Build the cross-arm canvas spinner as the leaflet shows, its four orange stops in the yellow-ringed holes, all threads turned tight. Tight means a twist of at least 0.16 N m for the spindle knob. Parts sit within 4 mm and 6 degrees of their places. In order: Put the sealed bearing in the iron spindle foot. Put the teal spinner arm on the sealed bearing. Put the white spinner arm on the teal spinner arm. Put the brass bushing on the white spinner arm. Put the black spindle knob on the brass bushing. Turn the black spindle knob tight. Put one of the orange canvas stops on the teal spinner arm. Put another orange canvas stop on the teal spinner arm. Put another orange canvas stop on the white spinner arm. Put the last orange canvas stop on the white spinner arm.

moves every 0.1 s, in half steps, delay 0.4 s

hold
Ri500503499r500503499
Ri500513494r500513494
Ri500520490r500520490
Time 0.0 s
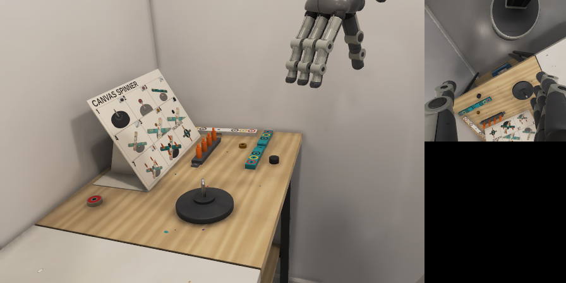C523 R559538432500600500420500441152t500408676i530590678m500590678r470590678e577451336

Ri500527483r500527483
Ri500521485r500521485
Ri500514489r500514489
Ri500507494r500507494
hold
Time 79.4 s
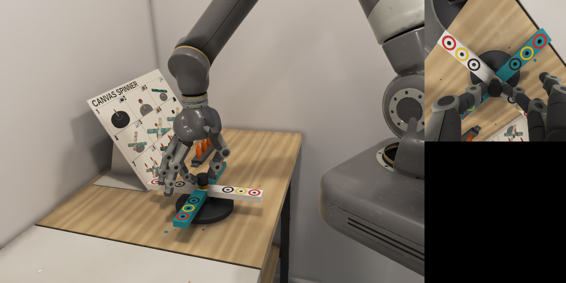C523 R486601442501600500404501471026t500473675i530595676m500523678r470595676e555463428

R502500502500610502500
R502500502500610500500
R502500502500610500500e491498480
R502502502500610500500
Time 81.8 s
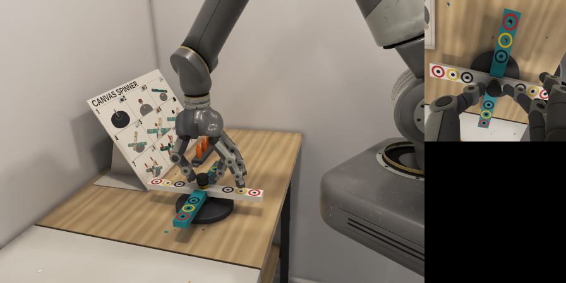C523 R487602442500600500600500495033t500469675i530595676m500526678r470595676e543460404

R500500500500390500500i500512491r500510492e518500531
R498500500500390500500i500508493
R498498500498390500500r500503497
R498498498498390500500i500501499
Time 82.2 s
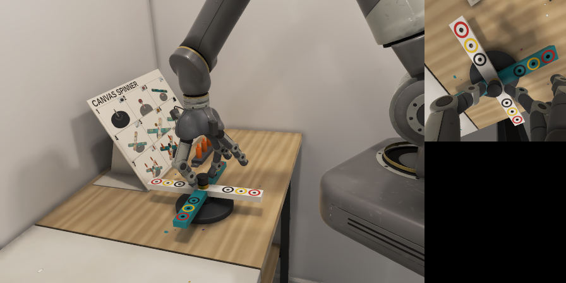C523 R486602443500600500570500571036t500469676i530613666m500528678r470616664e545460409

R500500500500392500500i500503497
R500502500500392500500i500503497r500501499
R500500498498390500500i500505496
R500500498498390500500i500503497
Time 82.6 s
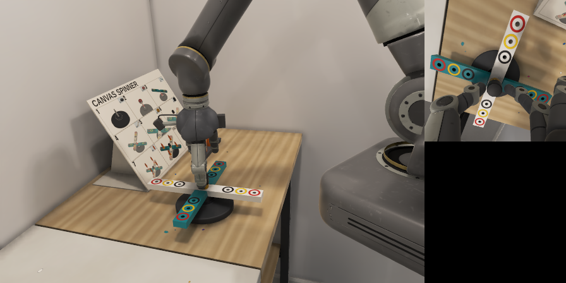C523 R486601442500600500493500600036t500469676i530620661m500529678r470623658e549461415

R500500498500390500500
R500500498500390500500i500505496
R502500498500392500500i500503497
R502500498500392500500
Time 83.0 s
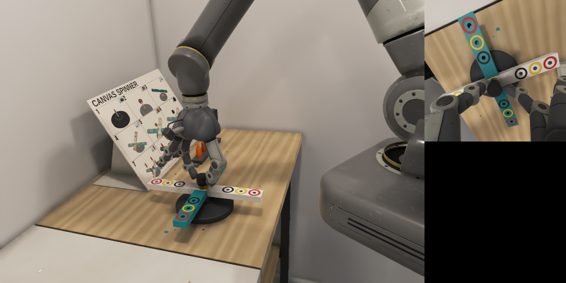C523 R486601442500600499421501561036t500469676i530621660m500529678r470624657e551461421

R502500498500390500500i500505496e517512533
R502500500500390500500i500505496
R502500502500390500500
R502500500500392500500
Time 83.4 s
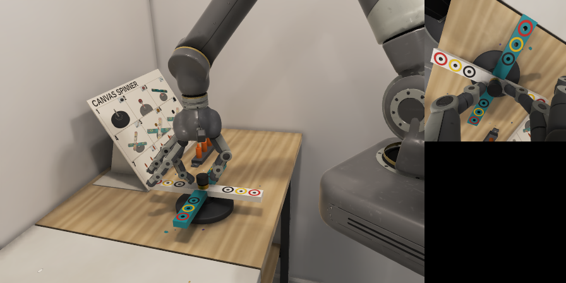C523 R486602442500600500402500481036t500469676i530620661m500529678r470624657e554463426

R502500500500392500500
R502500500500394500500
R502500502500396500500
R500500502500396500500
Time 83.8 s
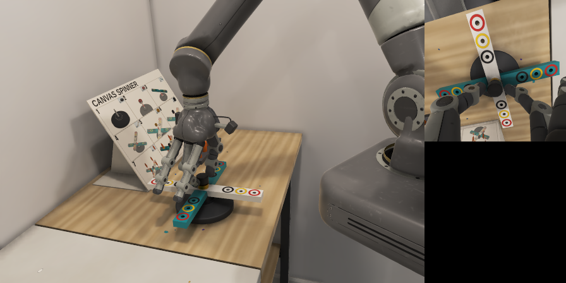C523 R487601442500600500450500414036t500469676i530624658m500529678r470624657e558465432

R500500502500396498500t500505500m500495500
R500502502500396500500e520526543
R500502500500400500500t500505500m500495500e533546567
R502500502500412500500t500500499m500495500e530544559
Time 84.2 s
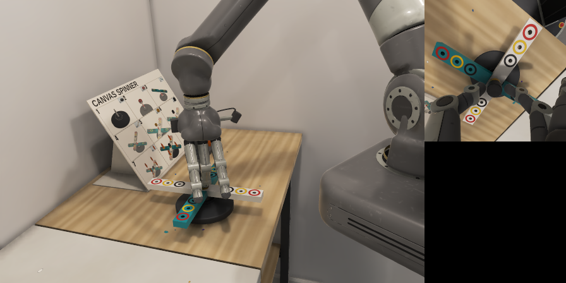C523 R487601442500600500529500404036t500469676i530624657m500529678r470624657e562468439

R500500500500432500500t500502499m500499500
R499500496500466500500t500505498i500499501m500495498r500499501
R500500498500492500500t500509497i500496504m500490496r500495504
R502500500t500512497i500492507m500486495r500493506
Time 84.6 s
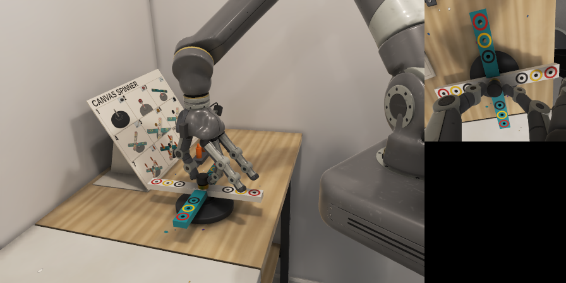C523 R487602442500600501588500452029t500472676i530624657m500524678r470624657e567474449

Rt500511497i500492507r500492506
R500498498500512500500i500492506r500492506
R502498498500540500500i500492506r500492506
R502498498500568500500i500493505r500492505
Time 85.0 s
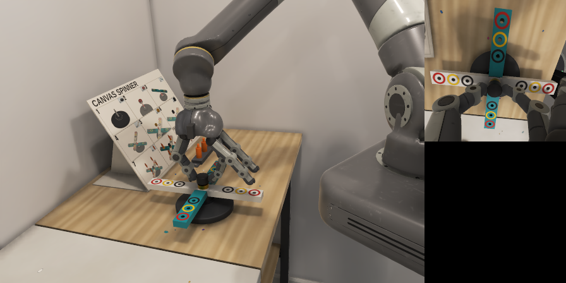C523 R487602442500600501596501473027t500472676i530622659m500523678r470621659e569477453

R501500496500588498500i500493505r500492505e478470458
R501500496500598498500i500496503r500492505e467456438
R500498498500602500500i500498501r500492505
R500498498500604500500r500492504
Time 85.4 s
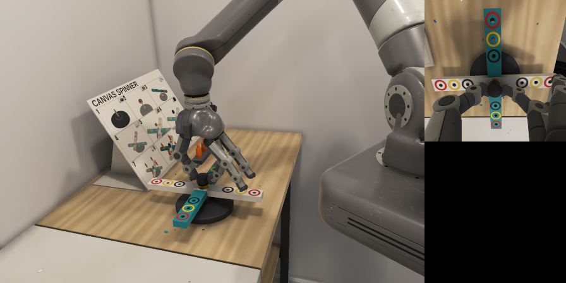C523 R487602442500600501589501454026t500473676i530612667m500522678r470612667e568476452

R500498498500606500500i500501499r500492504
R498498498500606500500
R498498498500606500500
R498498500500608500500
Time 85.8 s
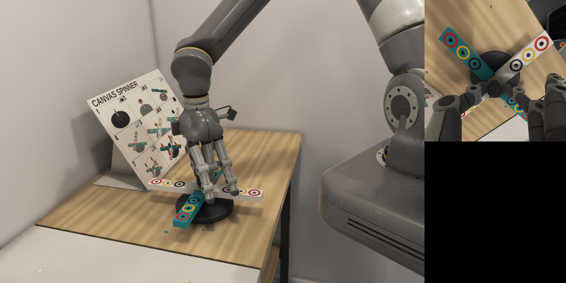C523 R487602442501600501524500403026t500473676i530604673m500522678r470601673e562469440

R498500500500610500500
R498498500500610502500
R498498502500610502500
R498498502500610500500
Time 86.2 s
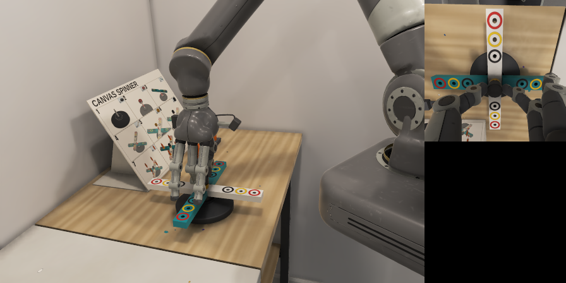C523 R487602442501600500445501416026t500473676i530603674m500522678r470596676e558465433

R498500502500610500500
R500500502500610500500
R500498502500610500500
R499498504500608500500
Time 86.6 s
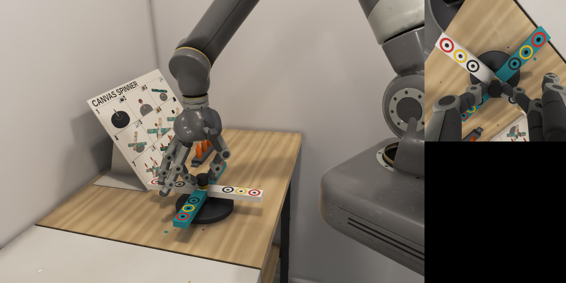C523 R486602442500600499403500476026t500473676i530603674m500523678r470596676e555464428

R501498504500608500500
R501500504500610500500
R502500502502610500500
R504498503502610500500e493496479
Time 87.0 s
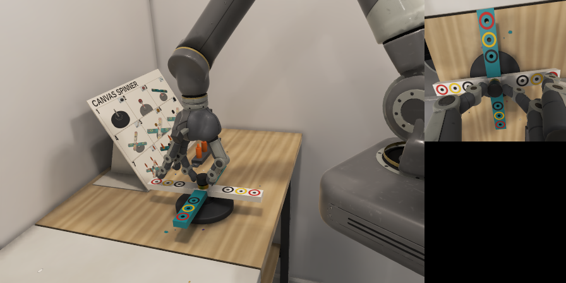C523 R486602442500600499418501557026t500473676i530603674m500523678r470596676e552462422

R504500503500610500500
R504500503500610500500
R504498501500610500500
R504498501500610500500
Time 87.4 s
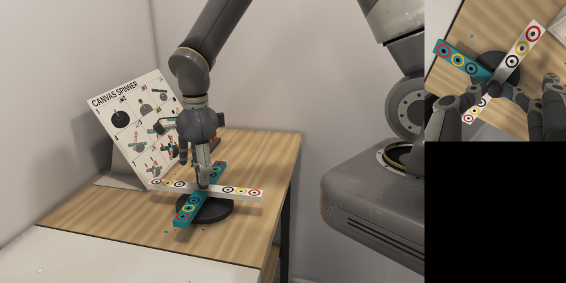C523 R486602442500600500487500599026t500473676i530603674m500523678r470596676e549461416

R504500501500610500500
R504500499500610498500
R504498499500610498500
R504500499500608500500t500508498i500504497m500489496r500499500
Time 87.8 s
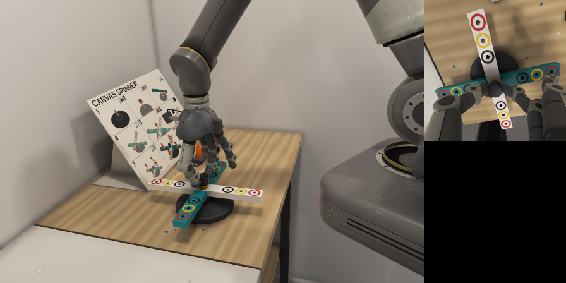C523 R486602443499600500566501575026t500473676i530603674m500523678r470596676e547460412

R502500498500598500500t500503499i500502499m500496499
R502498498500580498500t500499500i500501500m500501500r500501500
R502500498500548498500t500498500m500502500r500501500
R502500498500514500500t500497500m500503500
